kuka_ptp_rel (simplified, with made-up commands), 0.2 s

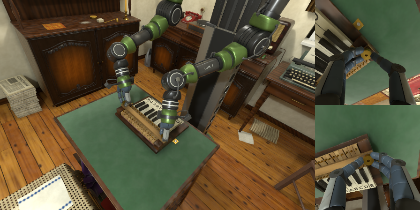R joints -2 7 69 42 -69 93, 500 -140 854, -1 1 -100, -25 -97 -1, 14, tips 0 -16 145, 12 15 146, -12 15 146. L joints -21 5 71 -41 -61 -102, 504 129 856, 0 0 -100, 75 66 0, 14, tips 0 15 145, 12 -16 147, -12 -16 146. Torso joints 828. Base. Camera 869 365 1397, -58 -47 -66, -70 71 11

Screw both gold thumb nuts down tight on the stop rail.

R: PTP_REL {A1 -2.45, A2 -2.84, A3 3.20, A4 -7.14, A5 13.11, A6 20.77}
R: GRIP(0.3)
L: PTP_REL {A1 2.87, A2 -2.04, A3 2.40, A4 11.96, A5 11.01, A6 -25.13}
L: GRIP(0.0)
